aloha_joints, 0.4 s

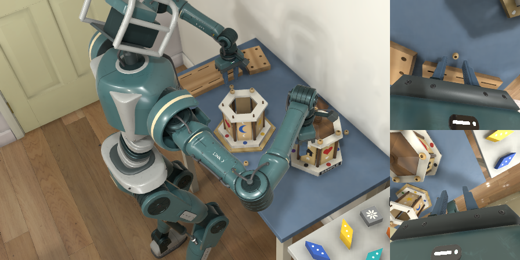R joints 108 89 -94 118 -84 101 -126, 340 -412 242, 0 0 -100, -42 -91 0, 36. L joints 90 33 -113 96 -92 67 -28, 461 143 51, 0 0 -100, -100 2 0, 37. Torso joints 407. Base. Camera -323 -1111 1413, 28 61 -74, 84 -53 -12
[1.578, 0.570, -1.976, 1.673, -1.607, 1.176, -0.483, 0.33, 1.879, 1.554, -1.649, 2.057, -1.458, 1.770, -2.196, 0.33, 0.407, 0.000, 0.000, 0.000]

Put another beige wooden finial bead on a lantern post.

[1.558, 0.565, -1.983, 1.666, -1.628, 1.155, -0.483, 0.33, 1.879, 1.553, -1.649, 2.056, -1.458, 1.770, -2.196, 0.33, 0.407, 0.000, 0.000, 0.000]
